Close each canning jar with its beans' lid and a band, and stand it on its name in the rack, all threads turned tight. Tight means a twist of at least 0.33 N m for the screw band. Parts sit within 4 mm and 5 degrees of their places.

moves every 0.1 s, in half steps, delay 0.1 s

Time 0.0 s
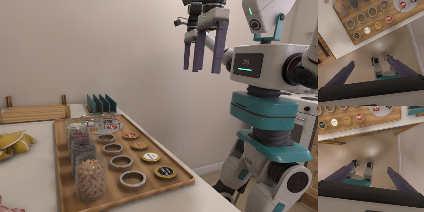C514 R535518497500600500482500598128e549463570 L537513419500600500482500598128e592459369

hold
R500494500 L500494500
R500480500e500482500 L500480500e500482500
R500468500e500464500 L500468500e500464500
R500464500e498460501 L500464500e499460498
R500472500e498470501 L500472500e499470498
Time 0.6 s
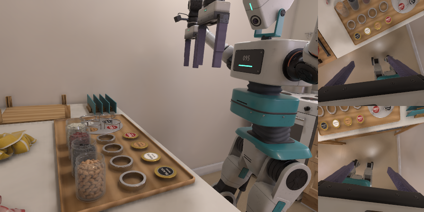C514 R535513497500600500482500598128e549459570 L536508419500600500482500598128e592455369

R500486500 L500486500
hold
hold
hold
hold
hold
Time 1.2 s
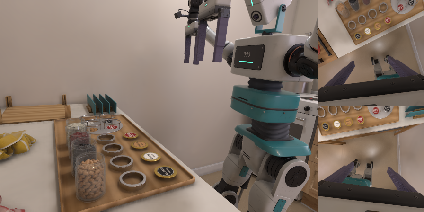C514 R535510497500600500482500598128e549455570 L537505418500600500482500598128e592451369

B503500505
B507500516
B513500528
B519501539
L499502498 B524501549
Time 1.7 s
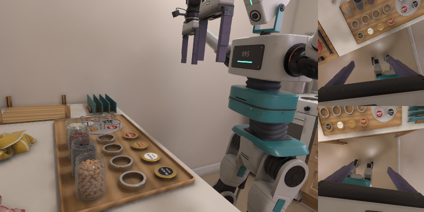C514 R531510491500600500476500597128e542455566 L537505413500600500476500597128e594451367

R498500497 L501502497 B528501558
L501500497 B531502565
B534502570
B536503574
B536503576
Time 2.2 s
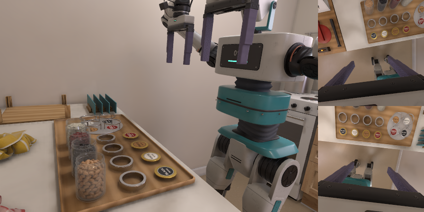C514 R515510462500600500454500589128e510455539 L540505388500600500454500589128e606452358

B536503576
R502500499 B535502573
B533502569
B530502564
B527502557
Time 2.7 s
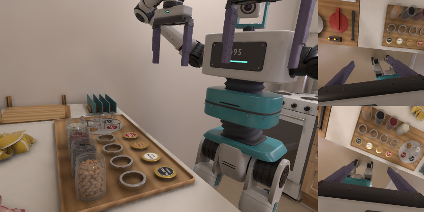C514 R506510425500600500431500572128e480455498 L551505361500600500431500572128e623452351

B523501547
B518500537
R499500503 B512500526
B506500514
R500500504 L499500503
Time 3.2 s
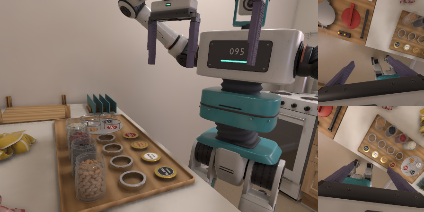C514 R506510406500600501421500561128e468455470 L560505348500600500421500561128e634452349

hold
hold
hold
hold
hold
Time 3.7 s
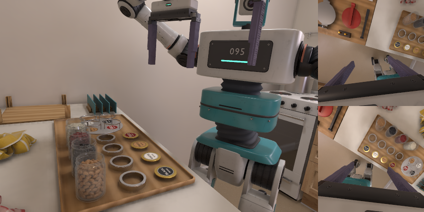C514 R506510406500600500421500561128e467455469 L560505349500600500421500561128e634451349

R498506497
R496516489501496502500e494514482
R493528481502494503500e489528469
R494540473502494503500e486540460
R495550468502492503500e485550453
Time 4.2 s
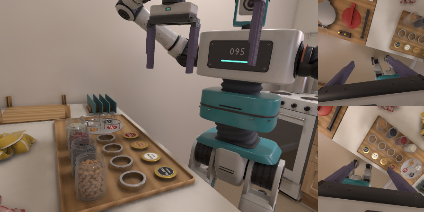C514 R505515403498600501419498559128e466458466 L560505349500600500421500561128e634451349

R498556464501490502500e484560449
R500560463500492500500e485570451
R501564462500492500500e489574453
R505564465497494499500e494576457
R509558467496496498500e494576466
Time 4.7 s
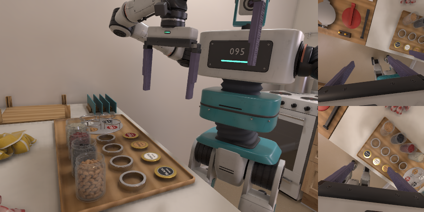C514 R505531393498600502415497552128e462475452 L560505349500600500421500561128e634451349

R510550473e499568470
R509542479499498498500e500558479
R506532487499498498500e503542485
R505518493e500522496
R501506497499500498500e498510501
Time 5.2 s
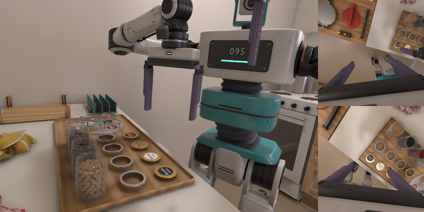C514 R507543387500600501414499550128e462492444 L560505349500600500421500561128e634451349

hold
R500500500
hold
hold
hold
R500488500e501482502 L497512490495504503476
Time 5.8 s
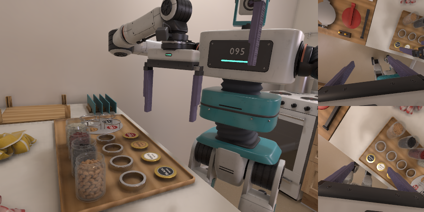C514 R507543387500600500414500550128e462494444 L560505349500600500421500561128e634451349

R500480500e501464506 L494530478491508508500
R500494500 L489552460483512514500
R500520500500498500460 L480570445475518521500
R500554500500494500460 L471578438472522528500
R498580501498492501460 L466578441470522531500e550548483
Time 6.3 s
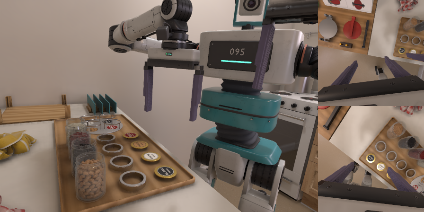C514 R507544387500600500413500549126e462490445 L556518339486598486429500570104e639457346

R500594500498492501466 L462572450471524533500e548548486
R500596500500492500500 L459564461472524535500
R500594500500492500500 L457556469474524536500
R500586500500492500500 L457548478475524537500
R500562500 L459542489478524538500
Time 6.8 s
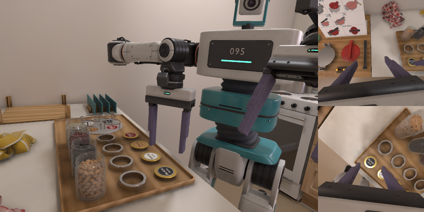C514 R507570387500600500409500542081e461503446 L545536328452582469447500585104e651472342

R500538500 L462536499479524540500
R500518500 L466530508482524541500
L471524517484524540500
L478518522485522539500
L486514527489522537500
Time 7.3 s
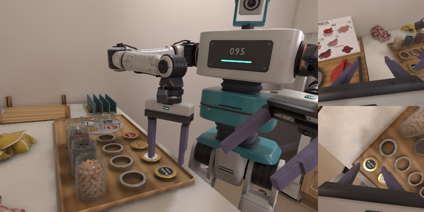C514 R507577387500600500409500541081e461508446 L536545330419552472467500594104e662490341

L492510523491518528500
L498506517493512520500
L499502510
hold
hold
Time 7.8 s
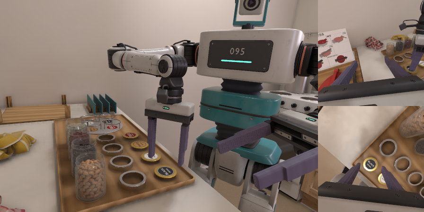C514 R507577387500600500409500541081e461508447 L534547335408534480478500598104e668502345

R500514500
R503526501500498500500
R504534500
R503536501
R502530499
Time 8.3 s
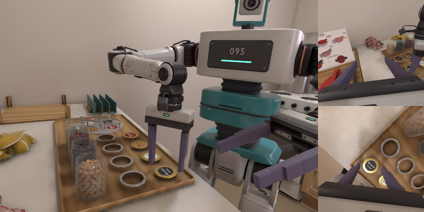C514 R508583387500600500409500541081e461510446 L534547334408535480478500598104e668502345

R501522502
R500514500
hold
R500502500
R500500500500500500477
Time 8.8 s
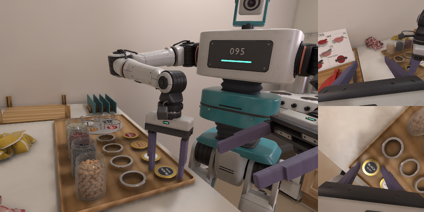C514 R508587387500600500409500540081e462513446 L534547334408534480478500598104e668502345

hold
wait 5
R500500500500500500490
hold
hold
R500486500
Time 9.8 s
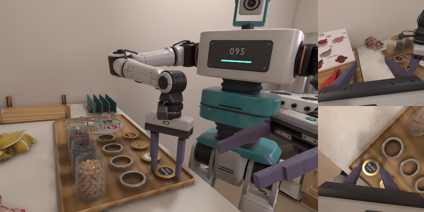C514 R508587387500600500409500540065e462513446 L534547334408535480478500598104e668502345

R498468501500502500500
R493444500500506500500
R484428500500512500500
R472426500500514500500
R460434498500514500500
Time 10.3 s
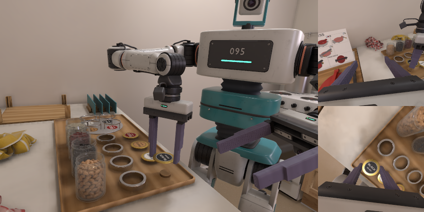C514 R505574387500600499411500546065e461507447 L534547334408534480478500598104e668502345

R444442495500516500500
R431448496501520502500
R416458495501522502500
R409466495500522500500
R402476494500522500500
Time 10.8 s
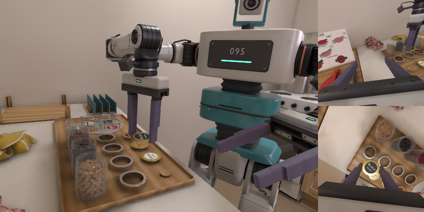C514 R487559386500600500421500561065e457500454 L534547334408534480478500598104e668502345

R399484494500522500500
R398492495501522502500
R398498495499520503500
R405504495499518503500
R419510496499514503500
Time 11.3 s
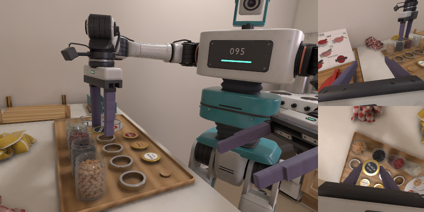C514 R459556384500600500435500576065e455498459 L534547334408535480478500598104e668502345

R447516496499508503500
R473520497500504500500
R492514498500502500500
hold
hold
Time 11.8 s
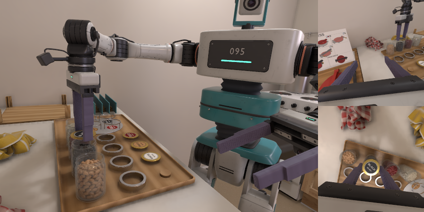C514 R449560384500600500440500580065e455499459 L534547334408535480478500598104e668502345

hold
R500508500
R502514499
R502518499
R500516500
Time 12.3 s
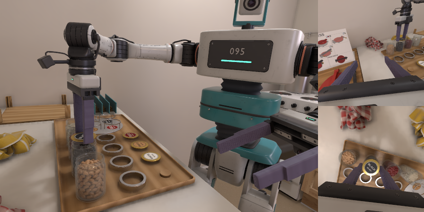C514 R449562384500600500440500580065e455500459 L534547334408535480478500598104e668502345

R500512500
R500508500500500500513
hold
hold
hold
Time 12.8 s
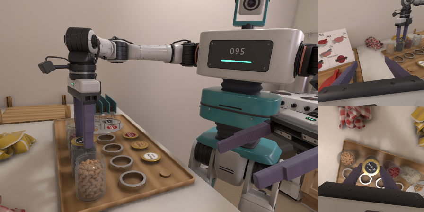C514 R449564384500600500440500580065e455501459 L534547334408535480478500598104e668502345

hold
hold
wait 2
R501488502
R506478503500498500500
R527478514500490500500
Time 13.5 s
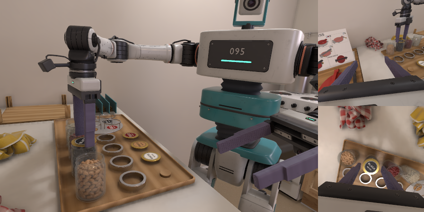C514 R449563384500600500439500580078e455501459 L534547334408535480478500598104e668502345

R550484527500480500509e493490532
R568498537500468500500e490494538
R575514542500460500500
R569532539502458499500
R557544531502460499500
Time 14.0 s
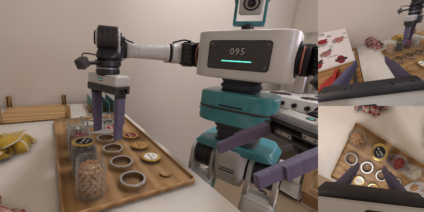C514 R465562393499600499420500561087e453500466 L534547334408534480478500598104e668502345

R541558523502466499500
R526566513501470497500
R511556507499480498500
R504538502500490500500
R500520500500496500500
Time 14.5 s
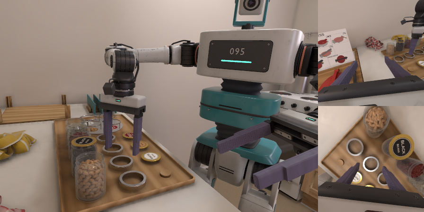C514 R473577397500600499407500537087e453506470 L534547334408535480478500598104e668502345

hold
hold
hold
R500510500
R500522500
R500532500
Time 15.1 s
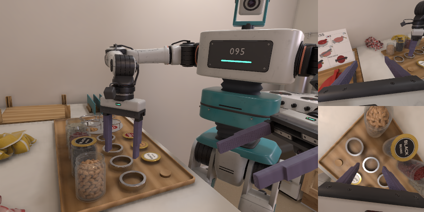C514 R473580397500600500407500536087e453508470 L534547334408534480478500598104e668502345

R500534500
R500528500
R499520498
R500512500
R500506500
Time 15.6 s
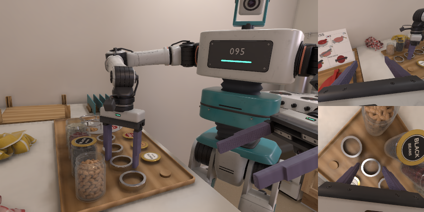C514 R473587397500600500407500536087e454511469 L534547334408535480478500598104e668502345

hold
hold
R500500500500500500468
hold
hold
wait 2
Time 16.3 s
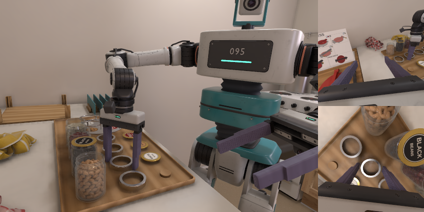C514 R473588397500600500407500536079e454511469 L534547334408534480478500598104e668502345

hold
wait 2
R502484499
R500466500
R496440498500504500500
R493418495502508499500
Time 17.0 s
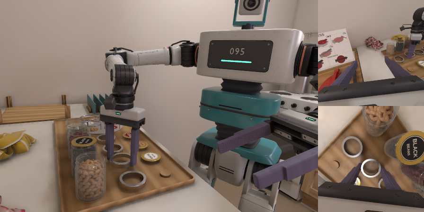C514 R473584397500600499407500536072e453510469 L534547334408534480478500598104e668502345

R483408491502510499500
R476412486502510499500
R467426482500510500500e500464484
R458442476500510500500e504468479
R445460469500510500500
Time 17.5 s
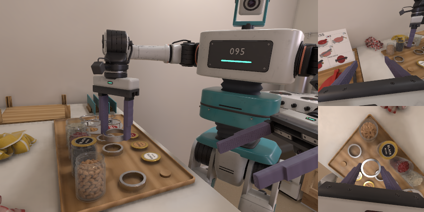C514 R468562394500600500410500544072e453500467 L534547334408534480478500598104e668502345

R433474465501510502500
R432494463499508503500
R442512467499508503500
R463526480
R483528491498502501500
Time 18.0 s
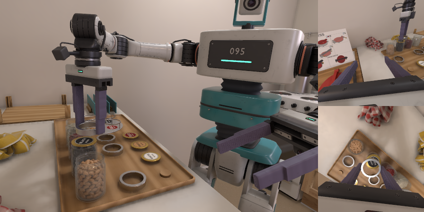C514 R452557385500600501415500552072e455497459 L534547334408535480478500598104e668502345

R495518499
R498506501
hold
hold
R502506499
R503512501
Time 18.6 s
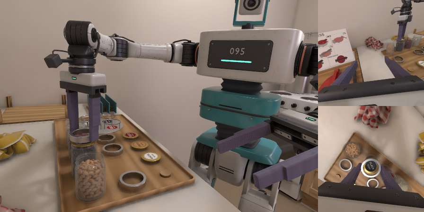C514 R449561384500600500415500553072e455499459 L534547334408534480478500598104e668502345

R501520502
R500522500
R500518500
R500512500500504500500
R498508501500526500500
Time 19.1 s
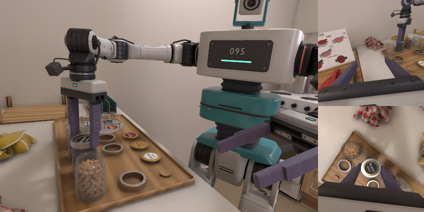C514 R450565384500600500415500553072e455501459 L534547334408535480478500598104e668502345

R498508501500550500500
R498508501502578499500
R499508503502598499500 L500500500
R499508503499606498500
R499508503499608498500
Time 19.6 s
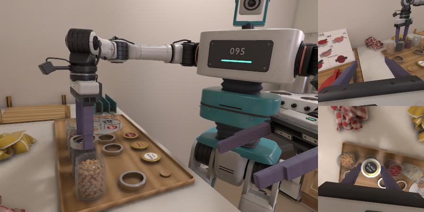C514 R450565383499600500455500589072e456501458 L534547334408534480478500598104e668502345

R499510503501608497500
R499510503501608497500
R499510503500608500500e499498505
R499510503500608500500
R499510503500608500500
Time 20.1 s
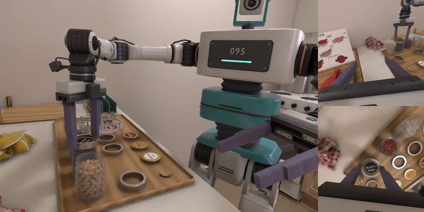C514 R450565383500600500552500585072e456502458 L534547334408534480478500598104e668502345

R501510502500608500500
R501510502500608500500
R501510502500608500500
R501510502500606500500
R501510502500606500500
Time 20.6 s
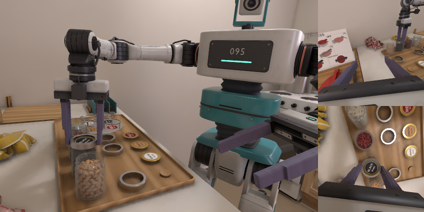C514 R449565383500600500600500501072e456502458 L534547335408534480478500598104e668502345

R501510502500608500500
R501510502500608500500
R501510502500608500500
R501510502500608500500
R501510502500608500500
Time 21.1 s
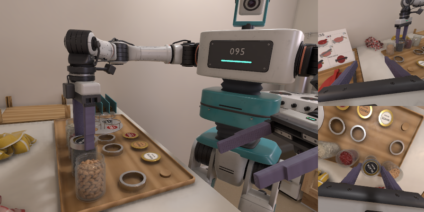C514 R449566383500600500554500416072e456503458 L534547335408534480478500598104e668502345

R501510502500608500500e499500498
R503510501502608499500
R503510501502606499500
R503510501500606500500
R500510500501606502500
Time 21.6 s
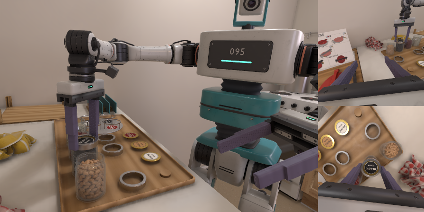C514 R449566384500600500458500409072e456503459 L534547335408534480478500598104e668502345

R498510501502592499500
R498508501502570499500
R500508500502540499500
hold
R498508501502504499500
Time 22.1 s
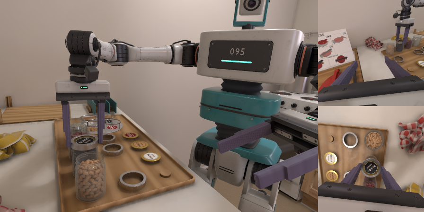C514 R450566384500600500409500459072e456504459 L534547335408534480478500598104e668502345

hold
L498502501
R498502501 L490504510500502500500
R498492501500496500500 L481506523500504500500
R500474504500476500500 L467508542498506501500
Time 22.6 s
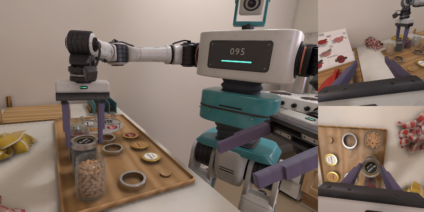C514 R450566384500600500408500461072e456504459 L534547335408534480479500598104e667503344

R506456506500452500500 L454512561498510501500e449514472
R514454517500424500500 L446516570501510502500e434516466
R520460527500402500500 L444518574500510500500
R523468535500392500500 L443518577500510500500
R527474538500388500500 L443516577500512500500
